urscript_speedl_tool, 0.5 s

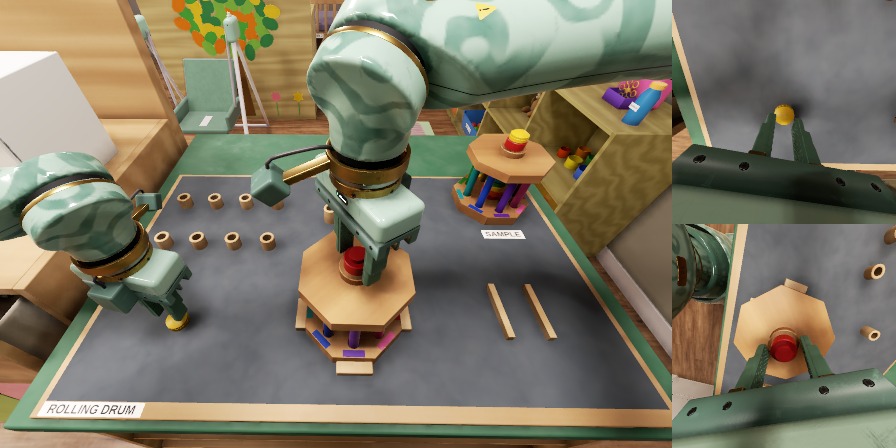R 26 281 211, 0 100 0, -52 0 85, 46. L -242 390 202, 0 100 1, 98 0 -22, 24. Base. Head 0 46. Camera 442, 0 73 69, 100 0 0

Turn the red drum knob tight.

speedl(in_tool([0.000, 0.000, 0.000, 0.00, 0.00, -2.05]), a=5) # right
rq_move(149) # right
speedl(in_tool([0.000, 0.000, 0.000, 0.00, 0.00, 0.00]), a=5) # left
rq_move(200) # left
set_base([0.000, 0.000, 0.000])
set_head([0.00, 0.00])
